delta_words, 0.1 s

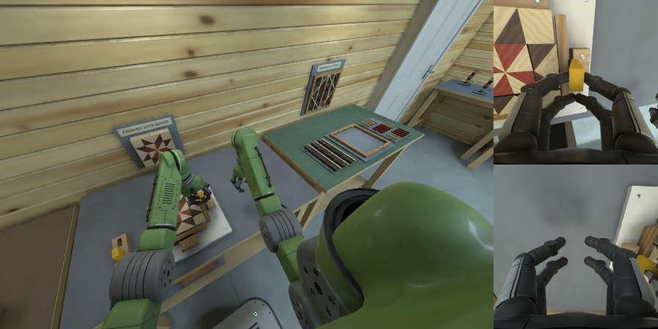R -9 591 468, -1 100 0, -84 -1 -55, 28, tips 18 -22 147, 18 22 147, -18 22 147, -18 -22 147. L -194 617 416, 20 97 11, 86 -23 46, 13, tips 18 15 146, 18 -15 146, -18 -6 143, -18 6 143. Base. Camera 725, 0 70 71, 100 0 0

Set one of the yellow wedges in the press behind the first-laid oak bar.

R right 0 open 1t500500500i500500500m500500500r500500500 L down 3 near 1 tipleft 1 close 13t500489496i500516494m500507497r500493497 B500500500
